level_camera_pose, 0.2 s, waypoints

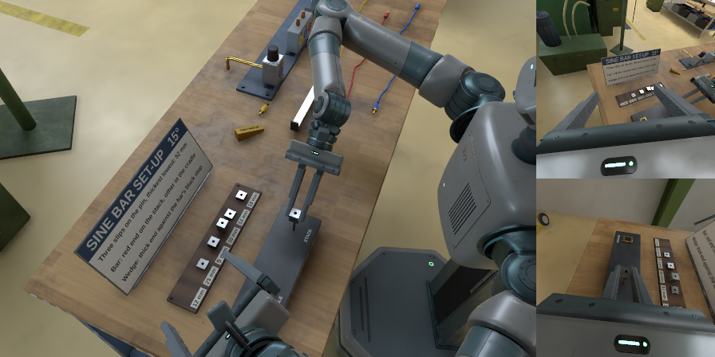R 65 854 512, -32 63 -71, -91 0 41, 24. L -104 631 233, -48 60 63, 65 -24 72, 128. Base. Camera 1834, 0 81 58, 100 0 0
R516714378468563429409500541024 L474658308452560563565476572128 B500500500

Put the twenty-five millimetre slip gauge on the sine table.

R516717378468563429409500541000
